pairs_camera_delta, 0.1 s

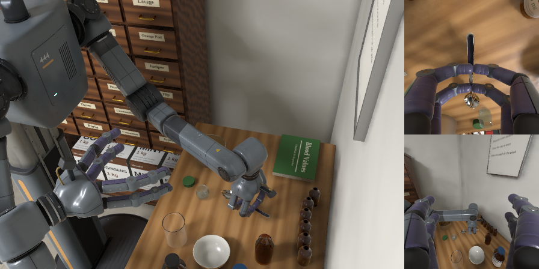R -134 54 814, 75 -44 50, 67 44 -61, 151, tips 22 -87 176, 22 87 176, -22 87 176, -22 -87 176. L 154 237 1289, 7 68 73, -65 58 -48, 0, tips 22 10 155, 22 -6 154, -22 -10 156, -22 9 155. Camera 1094, -6 -73 -68

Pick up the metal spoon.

R: position x=-1 y=+0 z=+0 rotation rx=+0.0 ry=+0.0 rz=-0.1 | L: position x=+3 y=+14 z=+16 rotation rx=+2.8 ry=-2.0 rz=+1.9 thumb thumb_x=+0 thumb_y=-2 thumb_z=-1 index index_x=+0 index_y=+2 index_z=-1 middle middle_x=+0 middle_y=+4 middle_z=-3 ring ring_x=+0 ring_y=-4 ring_z=-2
